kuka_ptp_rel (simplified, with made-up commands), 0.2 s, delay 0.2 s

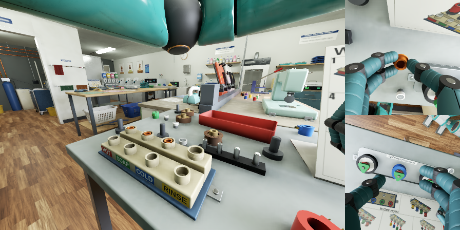R joints 103 89 -66 116 115 -101 -68, 361 -292 242, 1 0 -100, -52 86 0, 49, tips 0 -34 146, 12 33 147, -12 33 147. L joints 93 26 -65 79 -93 96 0, 470 -29 85, -1 -1 -100, 31 -95 1, 12, tips 0 14 145, 12 -14 146, -12 -14 146. Torso joints 483. Base. Camera 172 68 186, 66 70 -28, 73 -68 0

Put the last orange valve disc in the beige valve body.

R: PTP_REL {A1 -0.03, A2 0.10, A3 0.01, A4 0.02, A5 0.01, A6 0.02, A7 -0.08}
R: GRIP(50.0)
L: PTP_REL {A1 -3.12, A2 8.21, A3 1.74, A4 11.67, A5 1.58, A6 0.34, A7 -8.35}
L: GRIP(0.0)
L: SET_thumb({thumb_x 0.0, thumb_y -1.1, thumb_z -0.1})
